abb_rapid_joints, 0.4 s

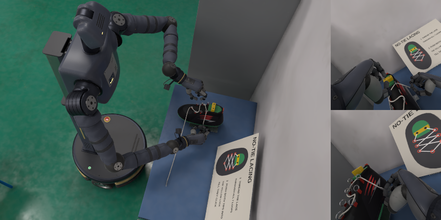R joints 28 26 -56 75 8 6 103, 599 -4 74, 18 94 -30, 98 -15 13, 0, tips 18 37 106, 19 53 108, 7 44 66, -10 42 59, -22 41 53. L joints 58 40 -78 124 3 -71 84, 546 57 226, 45 -21 -87, -88 7 -47, 4, tips 17 -33 107, 18 -62 108, 6 -43 74, -10 -40 66, -21 -39 59. Torso joints 759. Base. Camera 519 -818 1637, -8 48 -87, 97 23 4
T_ROB_R: MoveAbsJ [28.2,25.6,-55.5,75.3,8.3,5.8,103.1], vmax, fine, tool0;
T_ROB_R: g_MoveTo 0.0;
T_ROB_R: Set_thumb [17.8,37.1,105.8];
T_ROB_R: Set_index [18.9,52.7,108.2];
T_ROB_R: Set_middle [6.9,43.9,66.4];
T_ROB_R: Set_ring [-10.0,41.7,59.0];
T_ROB_R: Set_little [-21.8,41.0,53.4];
T_ROB_L: MoveAbsJ [58.4,40.0,-78.2,123.6,3.0,-71.1,84.4], vmax, fine, tool0;
T_ROB_L: g_MoveTo 4.2;
T_ROB_L: Set_thumb [17.3,-33.3,106.5];
T_ROB_L: Set_index [17.8,-61.6,108.2];
T_ROB_L: Set_middle [6.3,-43.5,73.8];
T_ROB_L: Set_ring [-9.7,-40.3,65.8];
T_ROB_L: Set_little [-21.4,-38.9,59.4];
Set_torso [759.2];
Set_base [0.0,0.0,0.0];

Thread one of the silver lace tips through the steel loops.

T_ROB_R: MoveAbsJ [30.1,30.4,-57.4,86.1,3.9,-13.2,99.2], vmax, fine, tool0;
T_ROB_R: g_MoveTo 0.4;
T_ROB_R: Set_thumb [17.8,39.6,104.9];
T_ROB_R: Set_index [18.9,50.7,107.1];
T_ROB_R: Set_middle [6.9,44.3,66.2];
T_ROB_R: Set_ring [-10.0,41.7,60.0];
T_ROB_R: Set_little [-20.8,40.0,54.4];
T_ROB_L: MoveAbsJ [58.4,39.9,-78.1,123.7,3.1,-71.2,84.3], vmax, fine, tool0;
T_ROB_L: Set_thumb [17.3,-33.4,106.5];
T_ROB_L: Set_index [17.5,-61.4,108.1];
T_ROB_L: Set_middle [6.2,-43.7,74.0];
T_ROB_L: Set_ring [-9.7,-40.3,65.9];
T_ROB_L: Set_little [-21.5,-38.8,58.8];
